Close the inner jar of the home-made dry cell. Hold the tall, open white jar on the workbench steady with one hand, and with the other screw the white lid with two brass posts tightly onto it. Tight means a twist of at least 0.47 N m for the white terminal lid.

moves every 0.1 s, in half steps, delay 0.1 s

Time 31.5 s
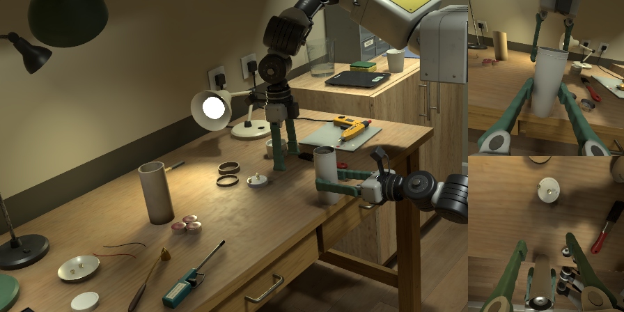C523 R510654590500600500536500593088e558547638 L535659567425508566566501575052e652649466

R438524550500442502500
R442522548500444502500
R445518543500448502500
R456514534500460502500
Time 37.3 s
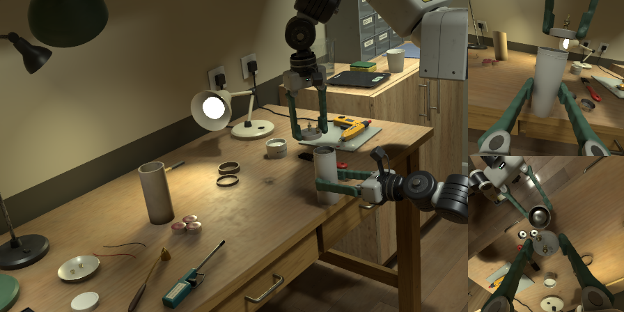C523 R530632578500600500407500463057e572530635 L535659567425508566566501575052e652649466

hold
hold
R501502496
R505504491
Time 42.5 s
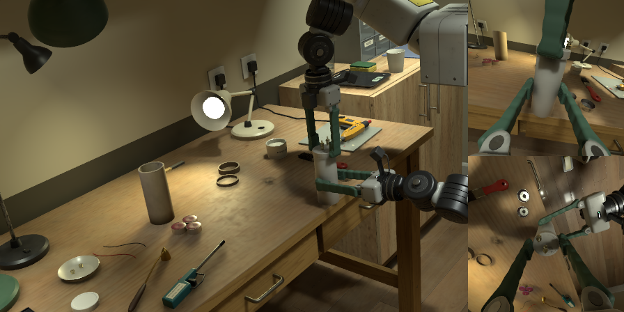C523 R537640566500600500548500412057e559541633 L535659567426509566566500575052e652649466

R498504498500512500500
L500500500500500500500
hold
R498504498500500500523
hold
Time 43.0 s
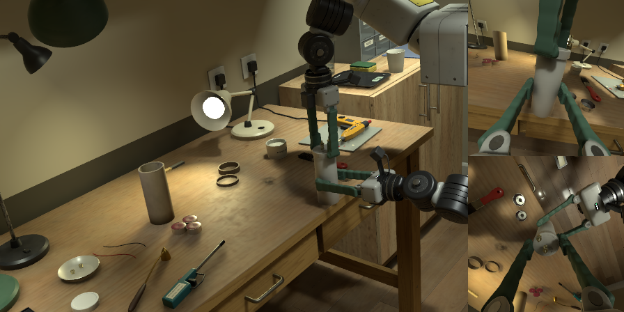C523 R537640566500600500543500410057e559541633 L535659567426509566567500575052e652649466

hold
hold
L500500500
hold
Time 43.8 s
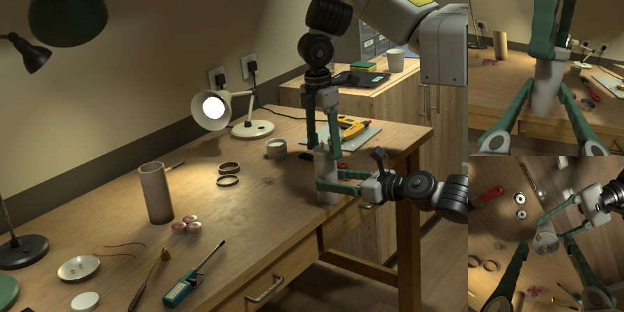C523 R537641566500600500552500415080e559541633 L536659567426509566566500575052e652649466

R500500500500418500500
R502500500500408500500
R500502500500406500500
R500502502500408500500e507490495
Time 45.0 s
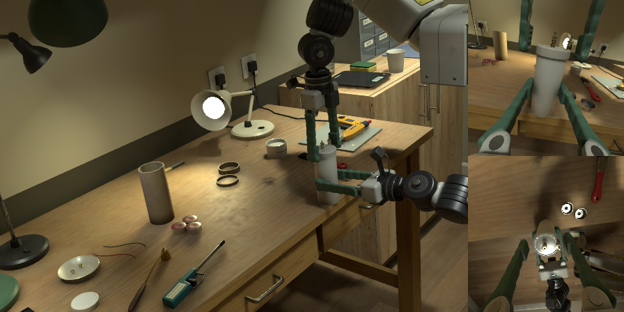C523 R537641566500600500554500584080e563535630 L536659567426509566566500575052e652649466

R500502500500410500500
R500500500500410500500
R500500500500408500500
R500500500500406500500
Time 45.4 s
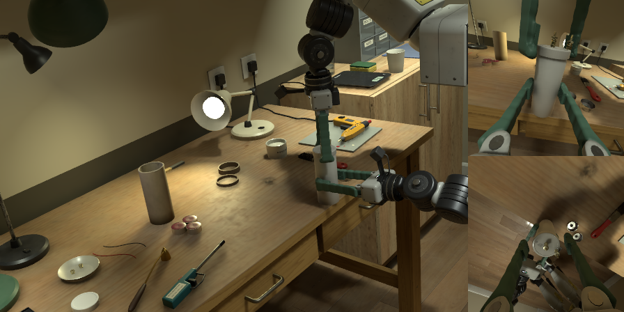C523 R537641566500600500486500599080e563533629 L536659567426508566567500575052e652649466

R500502500500408500500
R500502500498422500500
R500500500500444500500
R500500500500468500500
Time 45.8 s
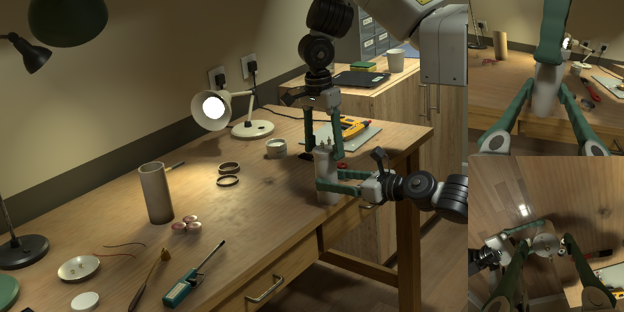C523 R537642566500600500430500572080e564532629 L536659567426509566566500575052e652649466

hold
hold
R500500500500500500460
R500500500500500500460
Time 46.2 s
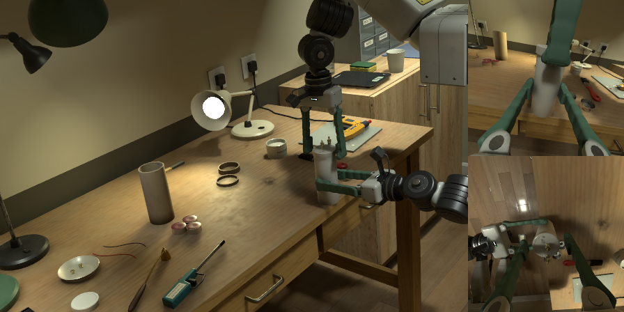C523 R537642566500600500424500565080e564532629 L536659567426509566566500575052e652649466

R500500500500500500460
R500500500500500500460
R500500500500500500460
R500500500500500500490
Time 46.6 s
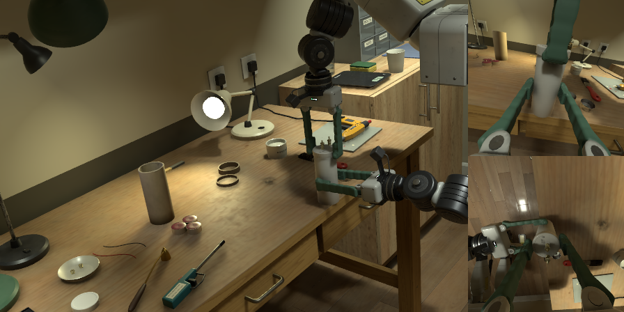C523 R537642566500600500424500565057e564532629 L536659567426509566566500575052e652649466

R500500500500502500490
R500500500500518500490
R500500500500542500500
R500500500500566500500e491514507
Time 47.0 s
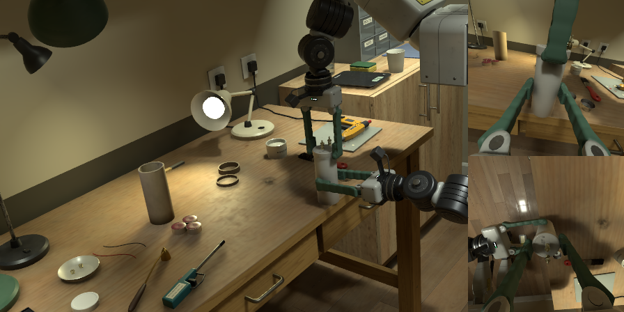C523 R537642566500600500431500572057e564533629 L536659567426509566567500575052e652649466

R500500500500584500500
R500500500500592500500
R500500500500594500500
R500500500500594500500
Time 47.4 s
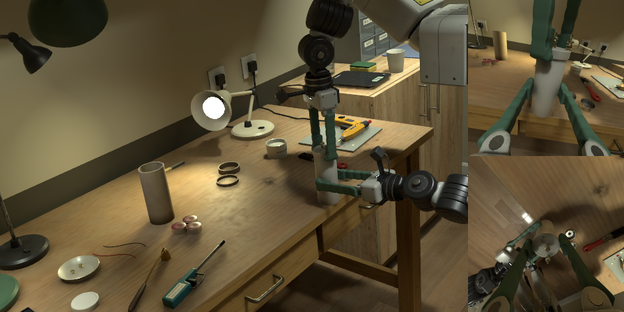C523 R537642566500600500488500599057e562535630 L536659567426509566567500575052e652649466

R500500500500594500500
R500500500500594500500
R500500500500594500500
R500500500500594500500
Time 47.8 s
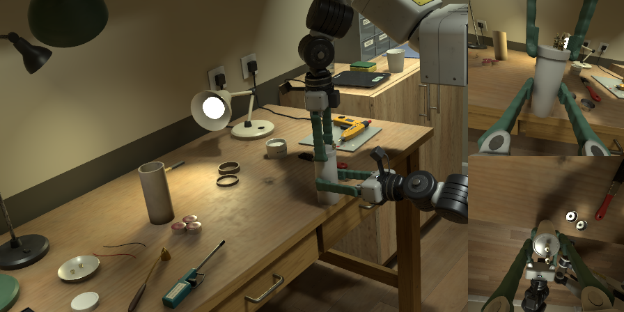C523 R537642566500600500556500583057e561537631 L536659567426509566567500575052e652649466

R500500500500594500500
R500500500500594500500
R500500500500594500500
R500500500500594500500
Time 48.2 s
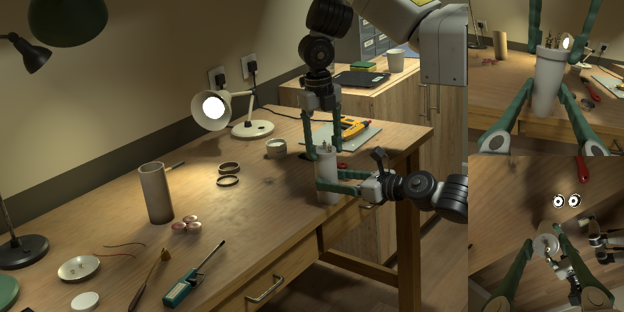C523 R537642566500600500597500525057e560539632 L536659567426509566567500575052e652649466

R500500500500592500500
R500500500500586500500
R500500500500578500500
R500500500500562500500
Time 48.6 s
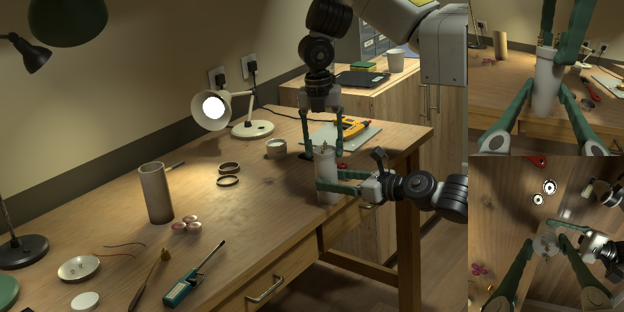C523 R537642566500600500591500459057e559540632 L536659567426509566567500574052e651649466

R500500500500546500500
R498500500500540500500
R496500502500538502500
R496500502500526502500
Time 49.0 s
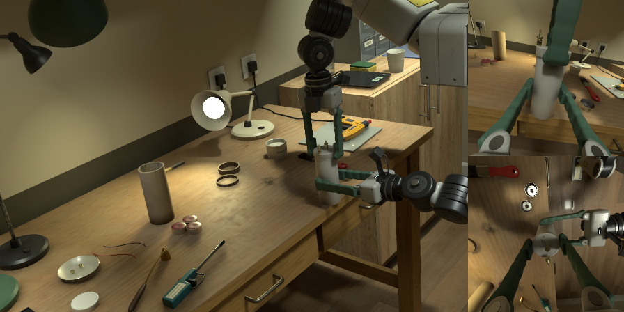C523 R537642566501600500572499431057e559542633 L535659568427508567568500574051e651648466

hold
hold
L501500496500496500537
hold
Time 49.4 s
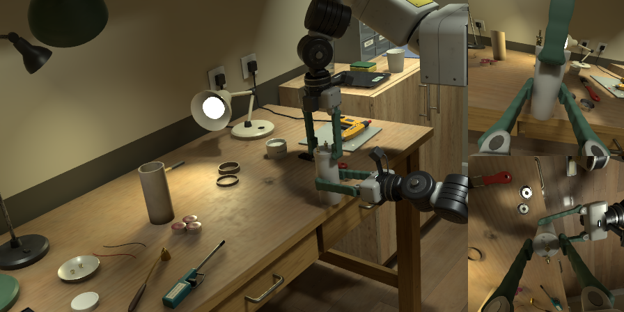C523 R537642566501600499567498426057e559542633 L535659568427509567568500574051e651648466

hold
hold
hold
hold
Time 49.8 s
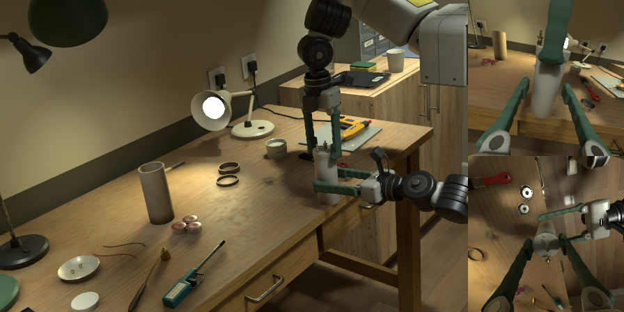C523 R537642566500600500566500425057e559542633 L536659567426509566567500575088e652649466

hold
R500496500 L506498497
R498494500 L515496488
R494486501 L529496472
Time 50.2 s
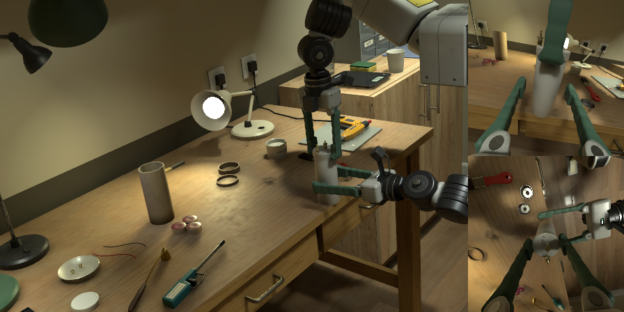C523 R536642566500600500566500425057e559541633 L536659567426509566567500575088e652649464

R486478500 L541494460
R469480492 L551490455
R449484480 L554488451
R433490468 L550490451
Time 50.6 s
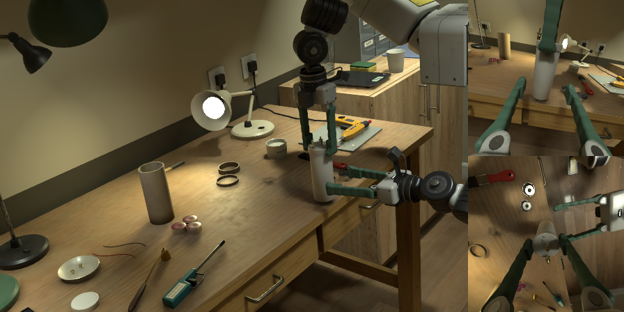C523 R531638565501600500566499425057e558539629 L546657558425509566566500575088e660652451

R424494459 L545492456
R423496453 L534494469
R425496447 L522494481
R428498445 L511496491
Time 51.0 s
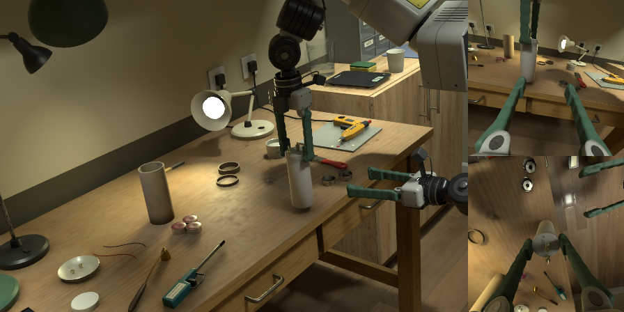C523 R515637556501600500566499425057e552535612 L555656550425509566566500575088e666653442

R430500443
R432500440
R434500442e472520423
R443504449e468534440
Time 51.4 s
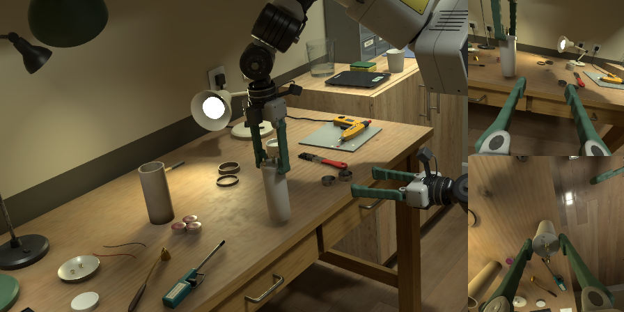C523 R498637541501600500566499425057e547537593 L556655549426509566566500575088e666653441

R456510459e474532453
R473514475
R487516490500500502500
R496512497
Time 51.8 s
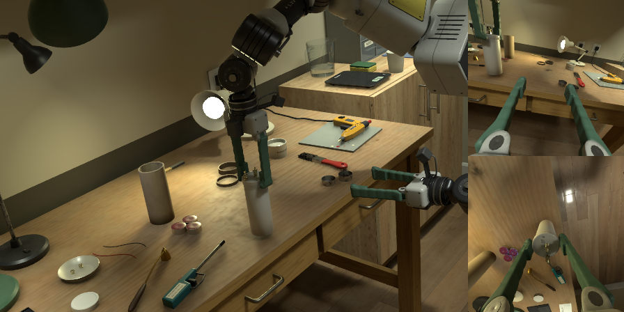C523 R491640535501600500566500425057e542543585 L556655549426509566566500575088e666653441

R498506498
L500500500
R500500500
hold
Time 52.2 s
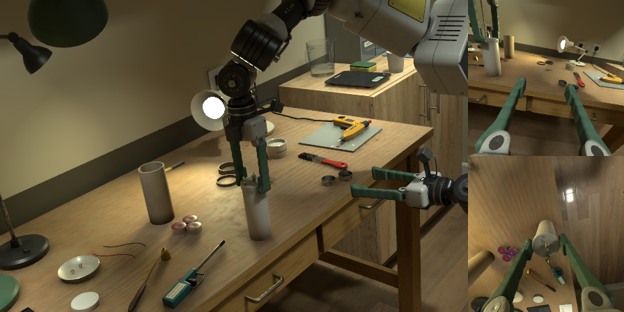C523 R490642535500600500566500425057e542543585 L556655549426509566566500575088e666653441

hold
R500500500500500500531
hold
hold
hold
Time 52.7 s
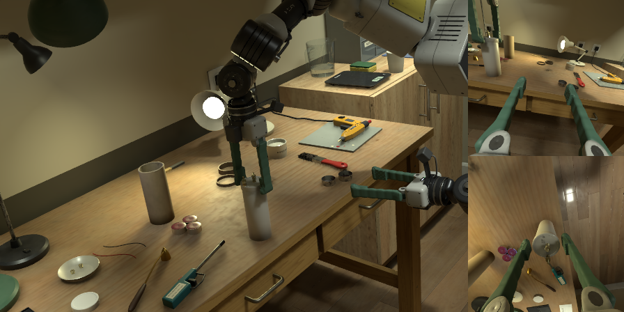C523 R490642535500600500566500425083e542543585 L556655549426509566566500575088e666653441

hold
hold
R500496500
R500488500
R502472502
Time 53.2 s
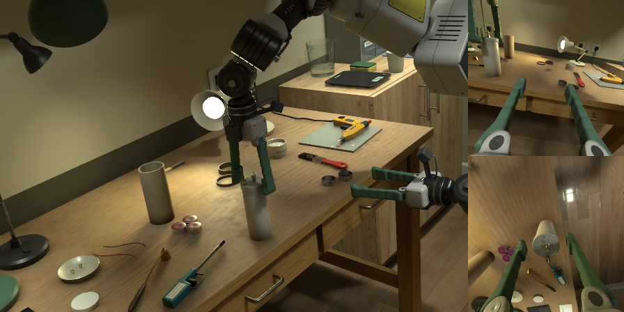C523 R490641535500600500566500425088e542543585 L556655549426509566566500575088e666653441

R505452505
R511438511
R521436519
R528440529
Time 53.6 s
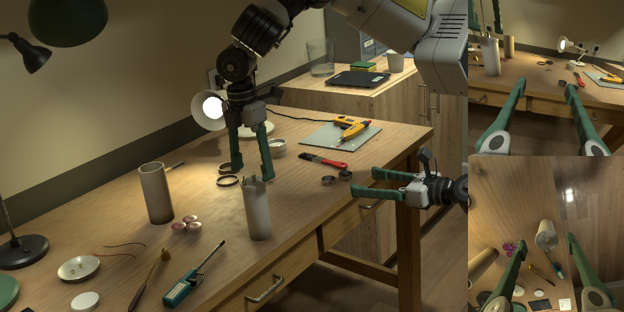C523 R492630536500600500566500425088e547536588 L556655549426508566567500575088e666653441

R530446532
R528458529
R519472520
R509486511
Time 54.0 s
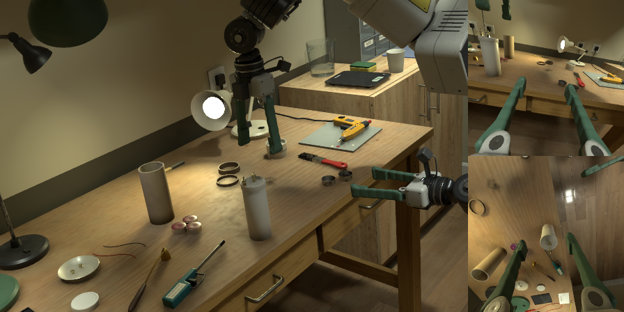C523 R498619543500600500566500425088e551531595 L556655549426508566567500575088e666653441

R502496504
hold
hold
R500500500 L500500500
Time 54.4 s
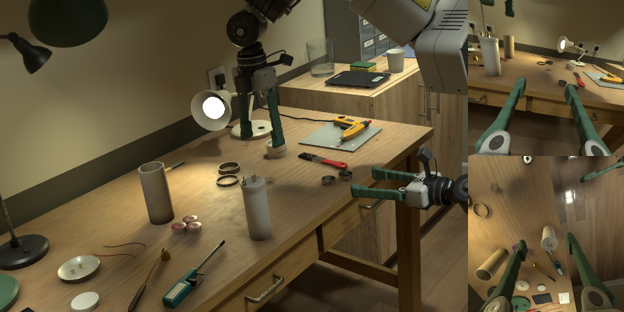C523 R499618544500600500566500425088e552531595 L556655549426509566567500575088e666653441

hold
hold
hold
hold
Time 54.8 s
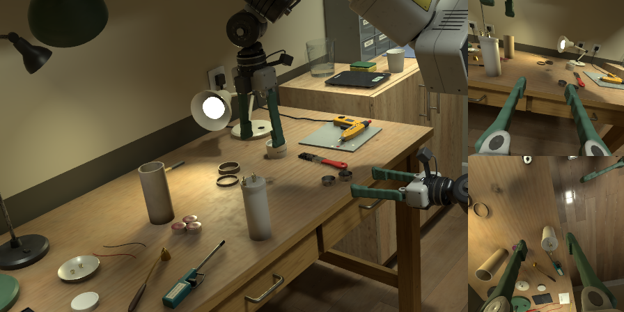C523 R499618544500600500566500425088e552531595 L556655549426509566566500575088e666653441

hold
hold
hold
hold
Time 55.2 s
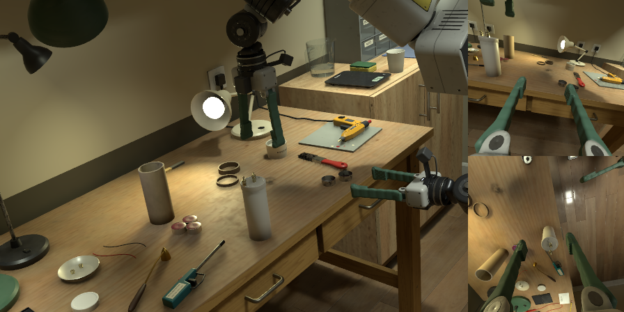C523 R499618544500600500566500425088e552531595 L556655549426509566566500575088e666653442

done
